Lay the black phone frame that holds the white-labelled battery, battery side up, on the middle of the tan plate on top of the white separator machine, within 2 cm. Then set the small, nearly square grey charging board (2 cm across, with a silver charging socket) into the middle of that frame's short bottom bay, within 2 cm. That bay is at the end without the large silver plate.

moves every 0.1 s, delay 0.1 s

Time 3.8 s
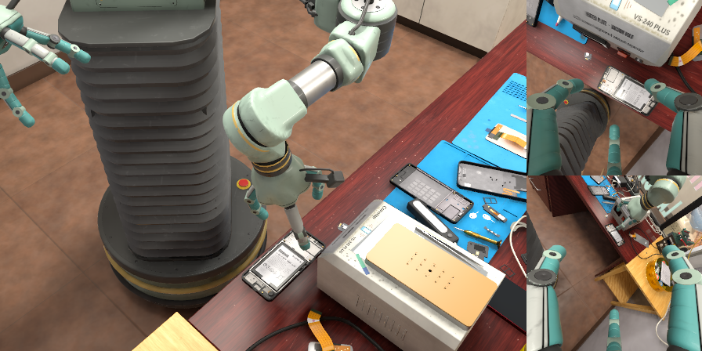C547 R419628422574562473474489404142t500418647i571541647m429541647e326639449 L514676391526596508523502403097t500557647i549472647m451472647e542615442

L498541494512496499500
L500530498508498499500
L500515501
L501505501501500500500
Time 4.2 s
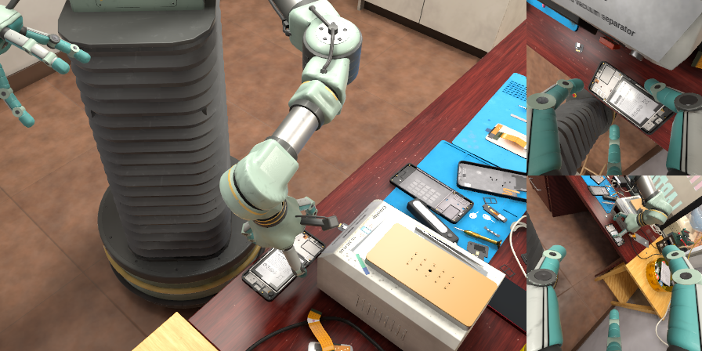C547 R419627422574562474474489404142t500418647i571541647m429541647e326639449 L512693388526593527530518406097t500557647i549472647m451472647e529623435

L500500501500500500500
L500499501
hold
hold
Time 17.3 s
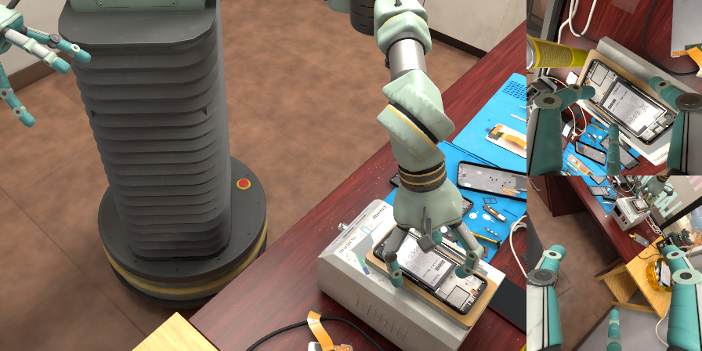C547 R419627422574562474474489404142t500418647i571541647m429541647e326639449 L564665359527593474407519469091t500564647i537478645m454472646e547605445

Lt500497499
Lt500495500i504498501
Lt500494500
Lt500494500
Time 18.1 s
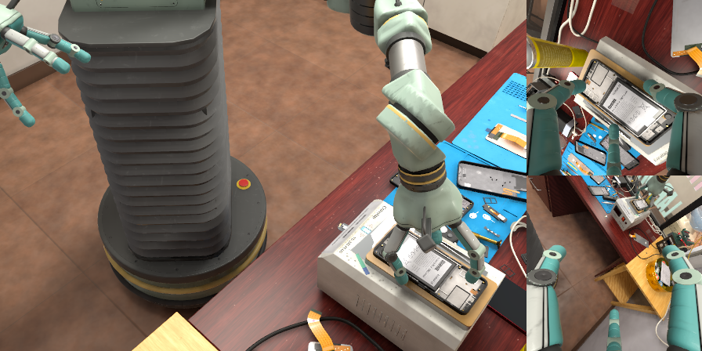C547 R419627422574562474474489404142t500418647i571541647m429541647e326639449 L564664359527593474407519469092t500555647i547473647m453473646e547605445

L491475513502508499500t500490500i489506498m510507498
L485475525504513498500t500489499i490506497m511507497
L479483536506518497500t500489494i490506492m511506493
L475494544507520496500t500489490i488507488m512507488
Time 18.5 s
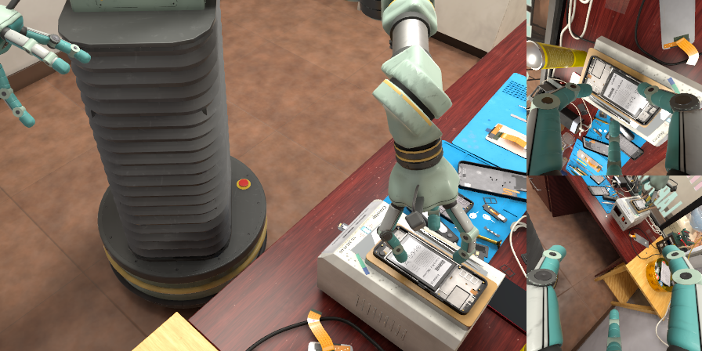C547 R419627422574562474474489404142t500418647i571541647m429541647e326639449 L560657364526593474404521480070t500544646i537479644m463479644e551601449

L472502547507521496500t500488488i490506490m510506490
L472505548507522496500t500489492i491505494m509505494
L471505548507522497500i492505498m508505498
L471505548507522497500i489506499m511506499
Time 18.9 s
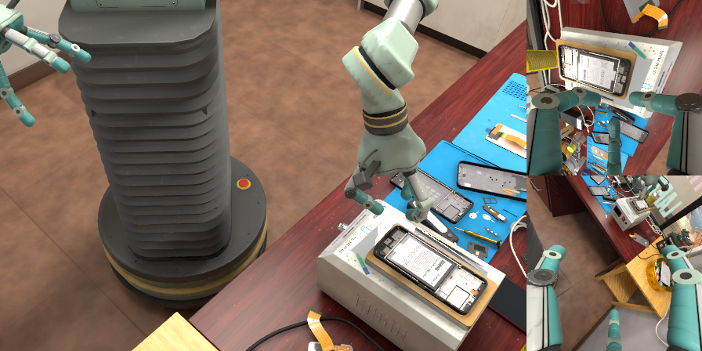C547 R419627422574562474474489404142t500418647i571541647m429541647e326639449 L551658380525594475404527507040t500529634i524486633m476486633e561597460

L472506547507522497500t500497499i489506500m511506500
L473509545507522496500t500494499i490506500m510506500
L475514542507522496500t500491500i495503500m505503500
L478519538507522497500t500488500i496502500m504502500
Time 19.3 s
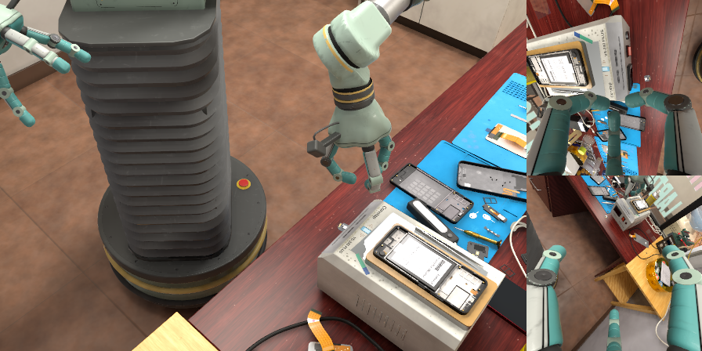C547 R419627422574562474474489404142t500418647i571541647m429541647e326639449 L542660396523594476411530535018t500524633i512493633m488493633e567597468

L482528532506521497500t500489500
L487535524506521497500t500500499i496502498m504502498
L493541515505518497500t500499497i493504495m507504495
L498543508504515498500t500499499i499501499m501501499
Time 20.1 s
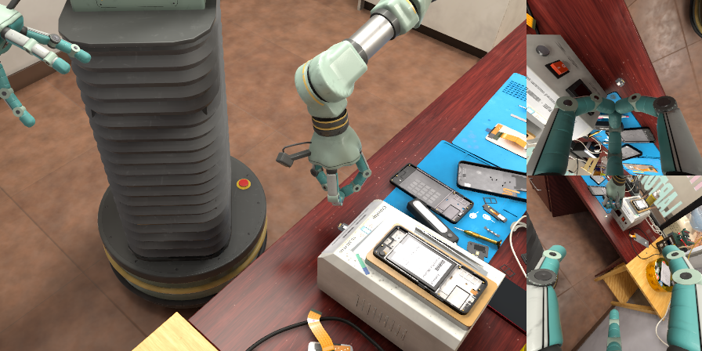C547 R419627422574562474474489404142t500418647i571541647m429541647e326639449 L537686408519596478435529570001t500510631i507497631m493497631e570606471

L504528497
L504525497500502500500
L504521497i501499501m499499501
L504516498
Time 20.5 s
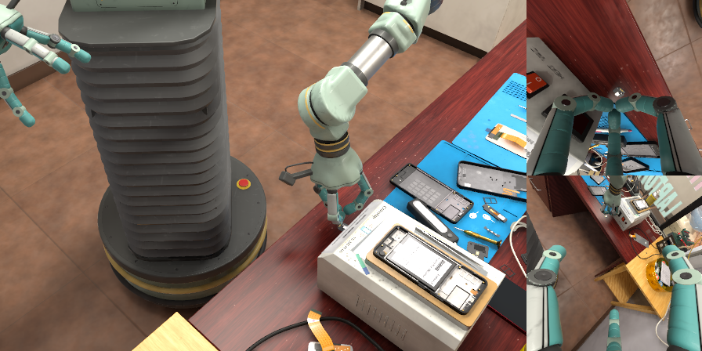C547 R419627422574562474474489404142t500418647i571541647m429541647e326639449 L538697406519596478437529572006t500511632i510495632m491495632e569611469

L502509499
hold
hold
hold
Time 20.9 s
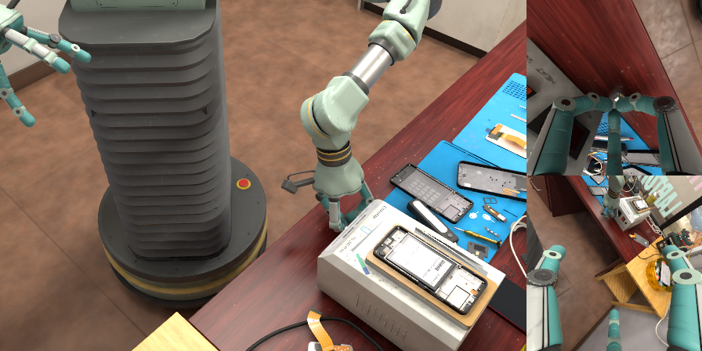C547 R419627422574562473474489404142t500418647i571541647m429541647e326639449 L539700405519596478438529573006t500511632i510495633m490495633e568613468

L500499501
L500501500
L501503499
L500504498
L500504499
L500505500
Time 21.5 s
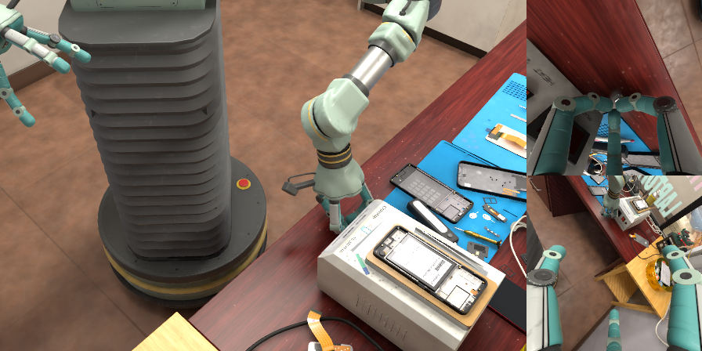C547 R419627422574562473474489404142t500418647i571541647m429541647e326639449 L539701405519596478438529573006t500511632i510495633m490495633e568614468

L500505501
L500505501
L499504501
L499503501
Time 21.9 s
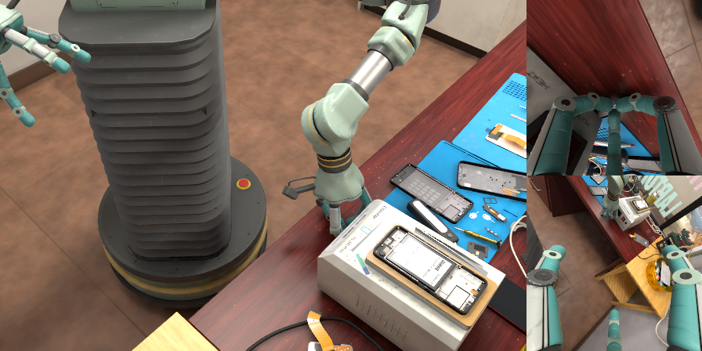C547 R419627422574562474474489404142t500418647i571541647m429541647e326639449 L540704405519596478438529573006t500511632i510495633m490495633e568615467

L499502501
L500498501
hold
hold
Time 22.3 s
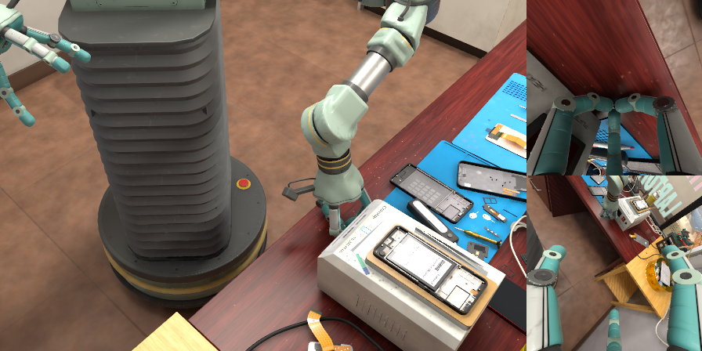C547 R419627422574562473474489404142t500418647i571541647m429541647e326639449 L539704405519596478438529573005t500510632i510495633m490495633e567616467

hold
hold
L499499501
L499499501501500501500
L499500501504500503500
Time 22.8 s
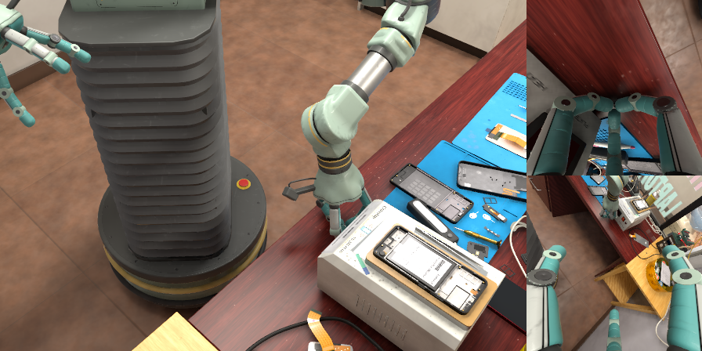C547 R419627422574562474474489404142t500418647i571541647m429541647e326639449 L540704405519596478438529573006t500511632i510495633m490495633e568615467

L499500500505500504500
L498500501505500504500
L497500502
L495499504
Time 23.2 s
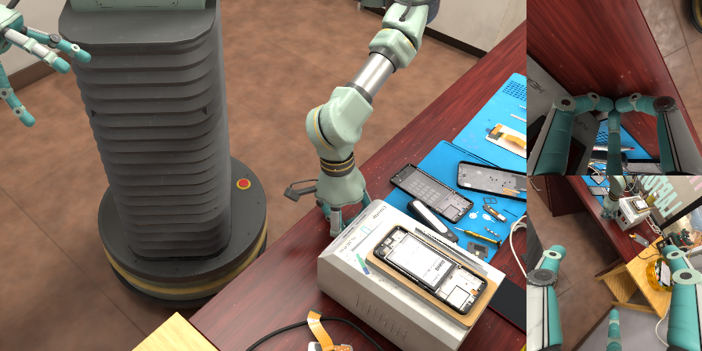C547 R419627422574562473474489404142t500418647i571541647m429541647e326639449 L539705405515597483437523574005t500511632i510495633m491495632e567615466

L493499506501500501500
L490499508m499500501
L489499509501500501500
L489499509
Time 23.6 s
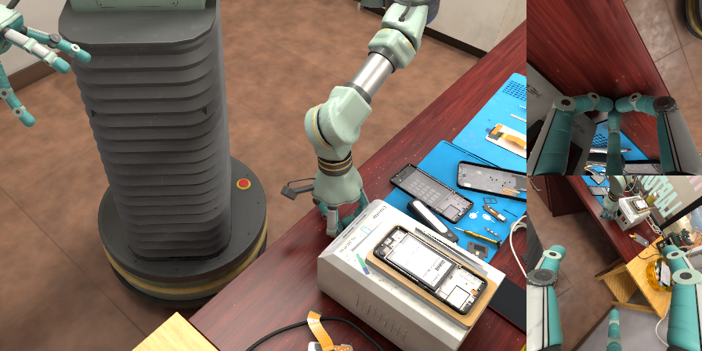C547 R419627422574562474474489404142t500418647i571541647m429541647e326639449 L537705406514598484436521574005t500511632i510495633m491494632e567615466

L490500509501500501500
L491500508m498500501
L492499506
L495498504
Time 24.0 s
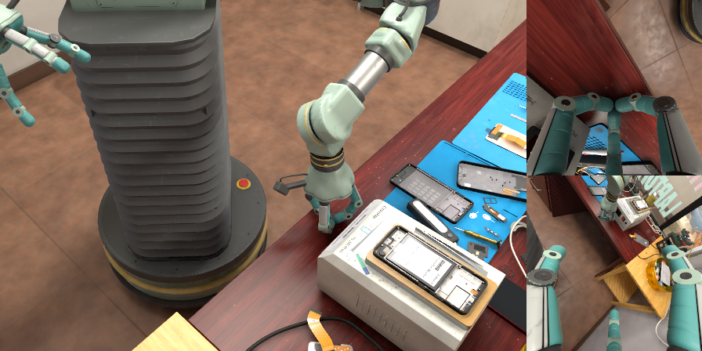C547 R419627422574562474474489404142t500418647i571541647m429541647e326639449 L534705409513598485436519574005t500511632i510495633m491494632e567615466

L497495503501499501500
L498491502502498503500
L498488502503496505500t500507500i506496500m494497501
L498488502505493508500t500513501i511493500m489493500
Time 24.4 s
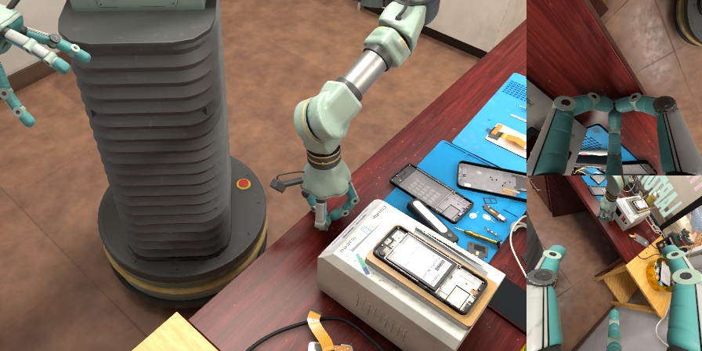C547 R419627422574562474474489404142t500418647i571541647m429541647e326639449 L532704410511598487435518574006t500511632i510495633m490495633e567615466

L498490503506491510500m491494500
L498494503508489511500t500506500
L498498503509488511500t500502499
L498499502509488512500
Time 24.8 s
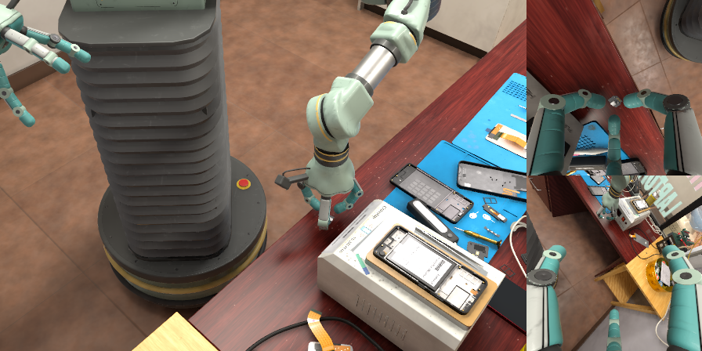C547 R419627422574562473474489404142t500418647i571541647m429541647e326639449 L531701411503600493428507569029t500523633i519489633m481489633e568614468

L498500502509488511500
L498500503509489510500
L498500503508491508500
L498499502506493506500
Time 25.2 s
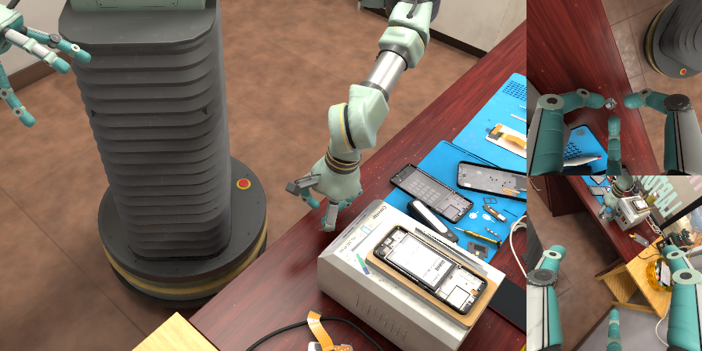C547 R419627422574562474474489404142t500418647i571541647m429541647e326639449 L531701412488599505418487556031t500524632i520488633m479488633e568616467

L498499502504495504500
hold
hold
hold
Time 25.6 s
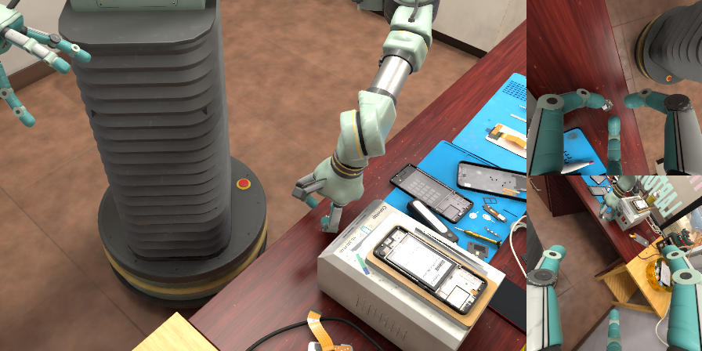C547 R419627422574562474474489404142t500418647i571541647m429541647e326639449 L530701413482598510415479549031t500524632i520488633m479488633e567617467

L500499501
L502500501500501500500
L503502501
L503504501
L501505501
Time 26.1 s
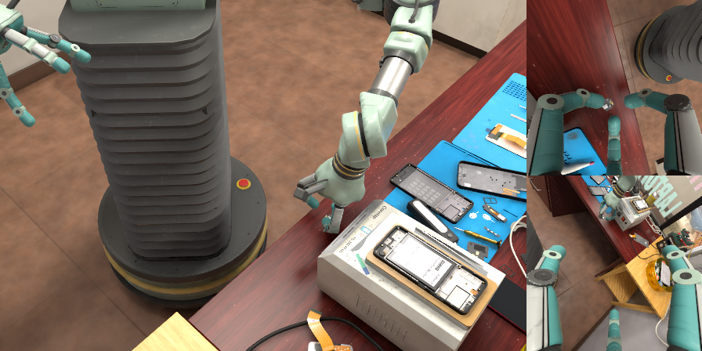C547 R419627422574562474474489404142t500418647i571541647m429541647e326639449 L531702413482598511416479550031t500524632i520488633m479488633e567617467

L500505501
L499505501
L499505501
L499505501
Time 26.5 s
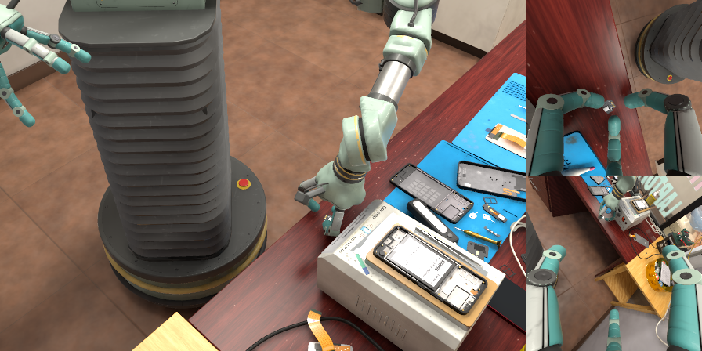C547 R419627422574562474474489404142t500418647i571541647m429541647e326639449 L531704413482598511416479550031t500524632i520488633m479488633e567618466

L499498501
hold
hold
hold
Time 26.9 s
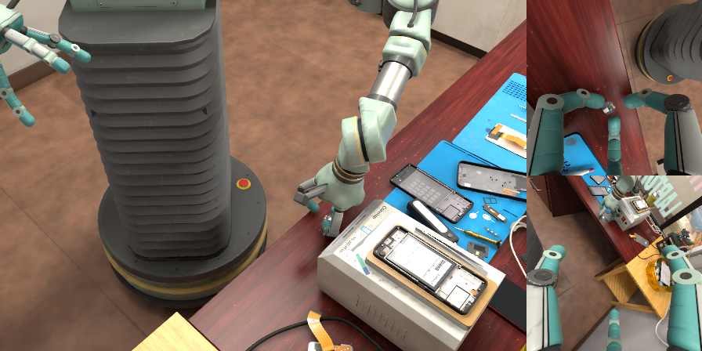C547 R419627422574562473474489404142t500418647i571541647m429541647e326639449 L531705413482598511416479550031t500524632i520488633m479488633e567619466

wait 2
L500499501t500498500i499501500m501501500
L500500501t500494500i496503500m505503499
hold
L499501501i496502500m505502500
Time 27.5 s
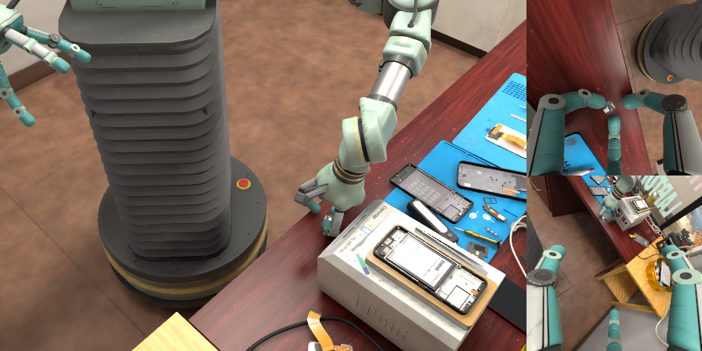C547 R419627422574562474474489404142t500418647i571541647m429541647e326639449 L531705413482598511416479550028t500521632i519489633m481489633e567619466

Lt500497500i496502500m504502500
Lt500497500i500499500m500499500
Lt500497500i500499500m500499500
Lt500496500
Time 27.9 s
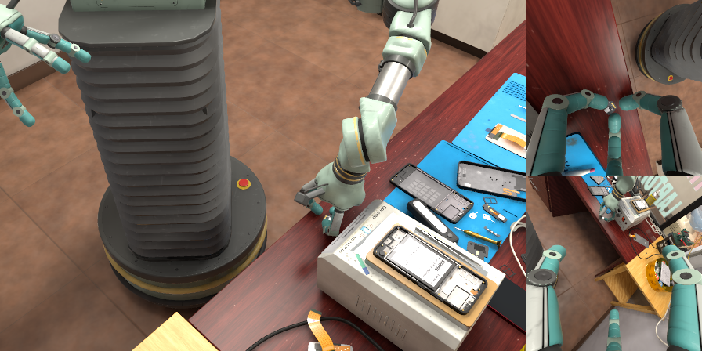C547 R419627422574562473474489404142t500418647i571541647m429541647e326639449 L531705413482598511416479550020t500516632i517491633m484491633e567619466

Lt500496500
Lt500496500
Lt500496500
Lt500496500
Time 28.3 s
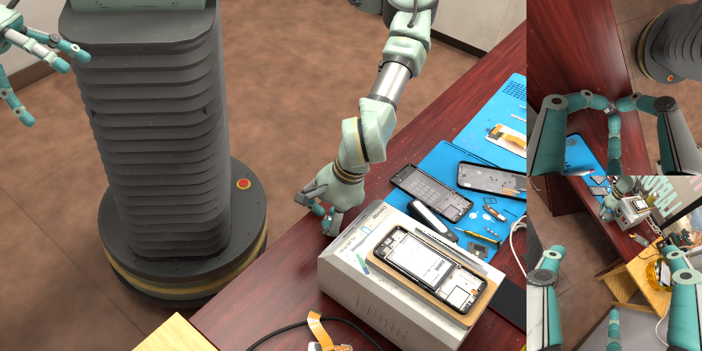C547 R419627422574562474474489404142t500418647i571541647m429541647e326639449 L531705413482598511416479550017t500511632i517491632m483491632e567619466

Lt500496500
Lt500496500
Lt500500499i499500500m501500500
L500499501t500499498i496502498m504502498
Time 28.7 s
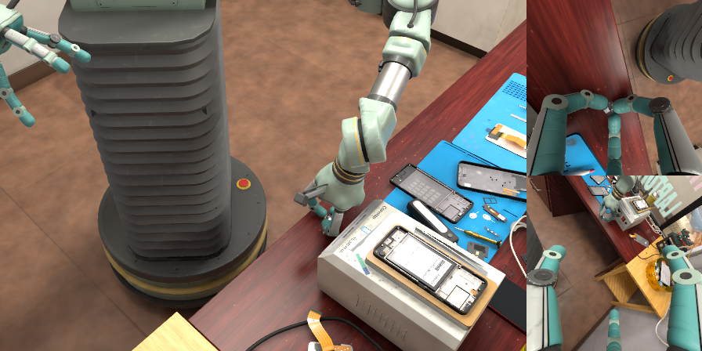C547 R419627422574562474474489404142t500418647i571541647m429541647e326639449 L531705413482598511416479550014t500507632i517491632m483491632e567619466

L500496501
L499494502i495502498m505502498
L499491501
L499490501
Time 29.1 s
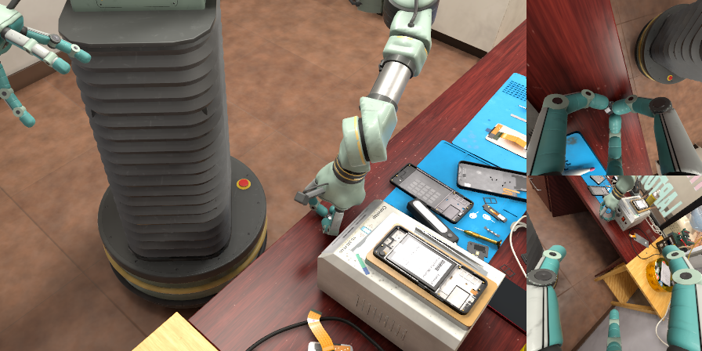C547 R419627422574562474474489404142t500418647i571541647m429541647e326639449 L531704413482598511416479550012t500506631i517492632m483492632e567619466

L500490501
hold
L499495501
hold
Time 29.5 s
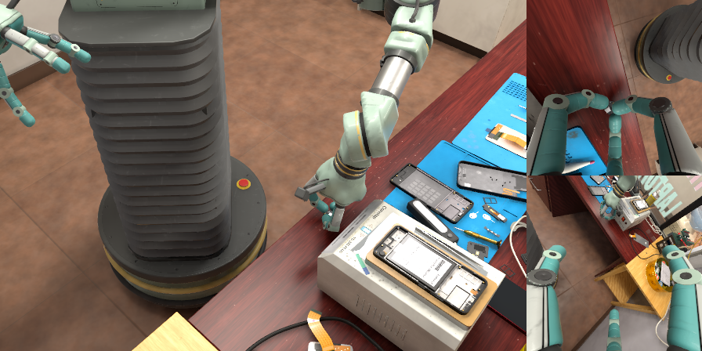C547 R419627422574562473474489404142t500418647i571541647m429541647e326639449 L531702413482598511416479550012t500506630i517492632m483492632e567617467

L499498501
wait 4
L500499500
hold
hold
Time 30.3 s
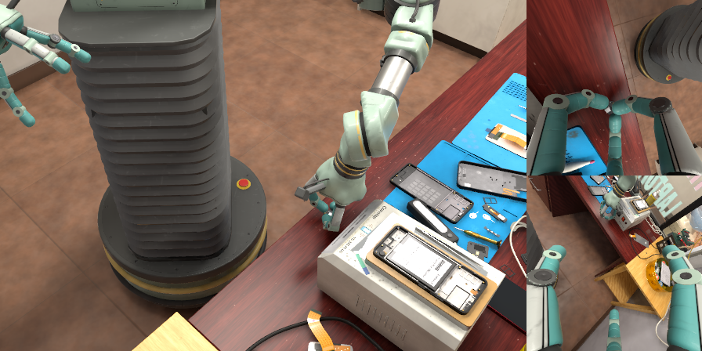C547 R419627422574562474474489404142t500418647i571541647m429541647e326639449 L531702413482598511416479550012t500506630i517492632m483492632e567617467

hold
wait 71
L499491501500498499500
L499482501499495498500
L499466501499490497500
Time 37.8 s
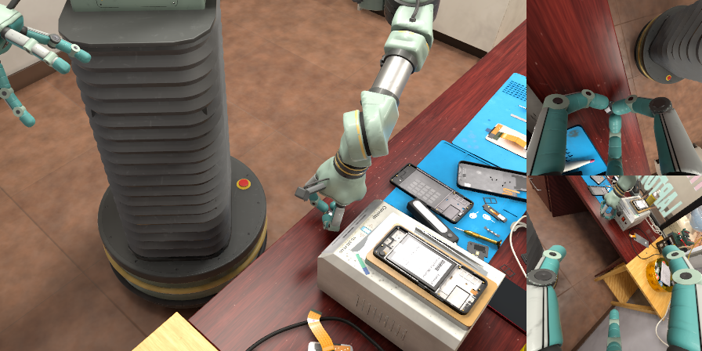C547 R419627422574562474474489404142t500418647i571541647m429541647e326639449 L531700413482598511415479549012t500506630i517492632m483492632e567617467

L499454502499486496500
L500446501498483495500
L500447499498480495500
L501454497498478495500
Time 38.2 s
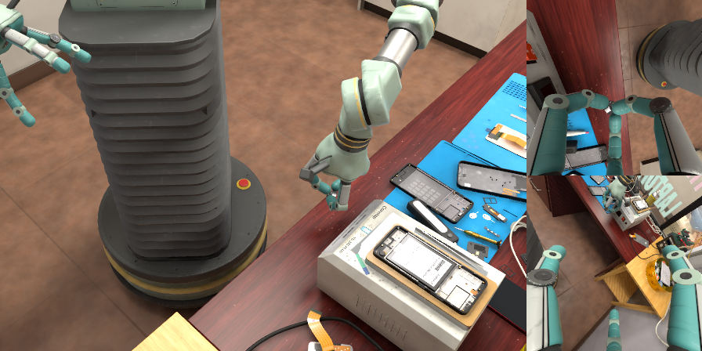C547 R419627422574562474474489404142t500418647i571541647m429541647e326639449 L531685413486599506407485534012t500506630i517492632m483492632e570611470

L502462495498478495500
L504471494498478496500
L504477493498478496500
L504483492497478497500
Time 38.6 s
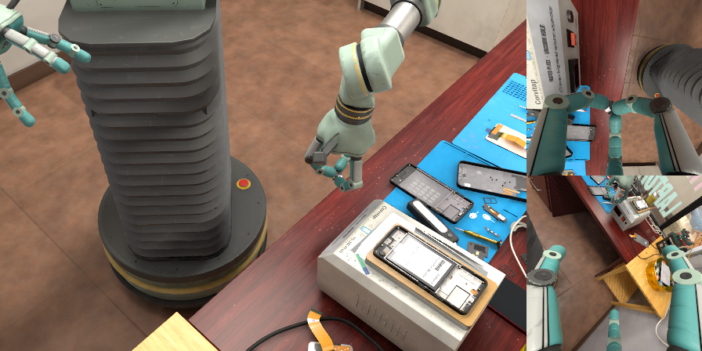C547 R419627422574562474474489404142t500418647i571541647m429541647e326639449 L532673410490600500401490508012t500506630i517492632m483492632e571605473

L504486491497478497500
L505490490497478497500
L505492490497477498500
L505494490496477498500
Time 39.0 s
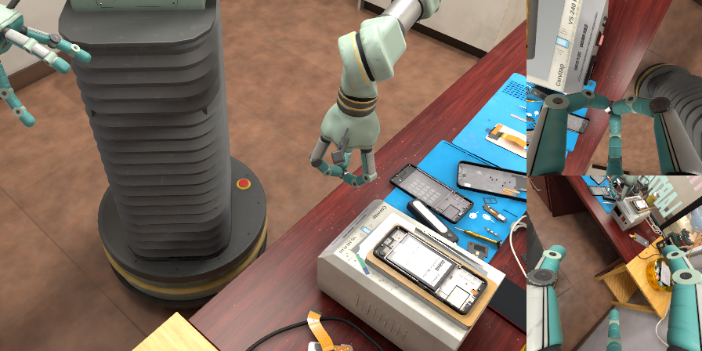C547 R419627422574562474474489404142t500418647i571541647m429541647e326639449 L534668406495600494402494481012t500506630i517492632m483492632e571604472

L505495490496478498500
L505495490495478498500
L505495489495478499500
L505495489495478500500
